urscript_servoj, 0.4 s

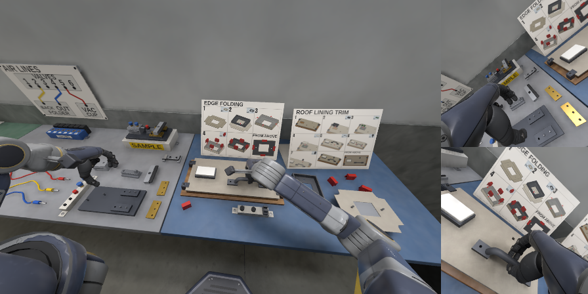R joints 31 52 -78 108 20 -90 57, 489 -66 75, 5 0 -100, 100 4 5, 11, tips 15 33 124, 23 59 125, 6 59 125, -10 43 56, -22 42 51. L joints 103 70 -61 115 79 -87 3, 362 428 200, 0 0 -100, -100 0 0, 61, tips 15 -9 124, 24 -84 125, 7 -84 125, -10 -41 66, -21 -39 59. Torso joints 592. Base. Head 7 43. Camera 115 11 597, 72 9 -68, 12 -99 0
servoj([0.5447, 0.9035, -1.3624, 1.8920, 0.3473, -1.5794, 1.0021]) # right
rq_move(226) # right
set_thumb([0.015, 0.033, 0.124]) # right
set_index([0.023, 0.059, 0.125]) # right
set_middle([0.006, 0.059, 0.125]) # right
set_ring([-0.010, 0.043, 0.056]) # right
set_little([-0.022, 0.042, 0.051]) # right
servoj([1.7930, 1.2139, -1.0610, 1.9989, 1.3725, -1.5200, 0.0506]) # left
rq_move(94) # left
set_thumb([0.015, -0.009, 0.124]) # left
set_index([0.024, -0.084, 0.125]) # left
set_middle([0.007, -0.084, 0.125]) # left
set_ring([-0.010, -0.041, 0.066]) # left
set_little([-0.021, -0.039, 0.059]) # left
set_torso([0.592])
set_base([0.000, 0.000, 0.0000])
set_head([0.1211, 0.7520])

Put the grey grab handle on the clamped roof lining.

servoj([0.5166, 0.9216, -1.3226, 1.8496, 0.4066, -1.5953, 0.9814]) # right
rq_move(255) # right
set_thumb([0.016, 0.046, 0.120]) # right
set_index([0.022, 0.052, 0.123]) # right
set_middle([0.005, 0.052, 0.123]) # right
set_little([-0.021, 0.042, 0.051]) # right
servoj([1.7940, 1.2137, -1.0605, 1.9993, 1.3733, -1.5203, 0.0501]) # left
rq_move(95) # left
set_ring([-0.010, -0.040, 0.065]) # left
set_base([0.000, 0.000, -0.0001])
set_head([0.1191, 0.7515])
